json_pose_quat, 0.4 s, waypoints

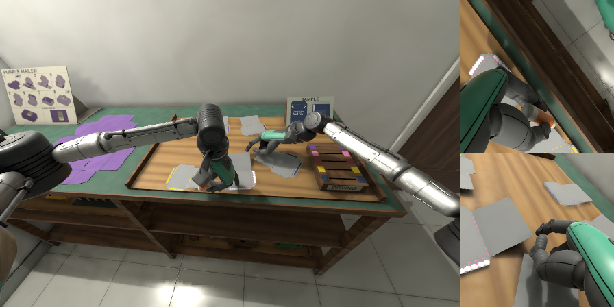R 629 78 781, -15 24 -96, 50 86 13, 0, tips 33 78 95, 29 110 121, 5 40 64, -10 38 59, -22 37 55. L 439 208 821, -2 66 -75, -23 72 65, 12, tips 15 -31 124, 21 -59 127, 4 -58 126, -21 -141 102, -20 -37 55. Base. Head 18 29. Camera 190 28 1205, 69 27 -67, 30 -95 -7
{"right": {"position": [0.629, 0.078, 0.781], "rotation": [0.105, -0.250, -0.958, -0.097], "gripper": 0.000, "thumb": [0.033, 0.078, 0.095], "index": [0.029, 0.110, 0.121], "middle": [0.005, 0.040, 0.064], "ring": [-0.010, 0.038, 0.059], "little": [-0.022, 0.037, 0.055]}, "left": {"position": [0.439, 0.208, 0.821], "rotation": [0.030, -0.111, 0.928, 0.354], "gripper": 0.012, "thumb": [0.015, -0.031, 0.124], "index": [0.021, -0.059, 0.127], "middle": [0.004, -0.058, 0.126], "ring": [-0.021, -0.141, 0.102], "little": [-0.020, -0.037, 0.055]}, "base": [0.000, 0.000, 0.000], "head": [0.315, 0.511]}

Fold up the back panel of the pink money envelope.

{"right": {"position": [0.611, 0.083, 0.779], "rotation": [0.117, -0.241, -0.958, -0.105]}, "left": {"position": [0.440, 0.208, 0.812], "rotation": [0.029, -0.110, 0.928, 0.354], "gripper": 0.000, "thumb": [0.017, -0.043, 0.121], "index": [0.021, -0.051, 0.124], "middle": [0.004, -0.053, 0.123], "ring": [-0.021, -0.142, 0.101]}}
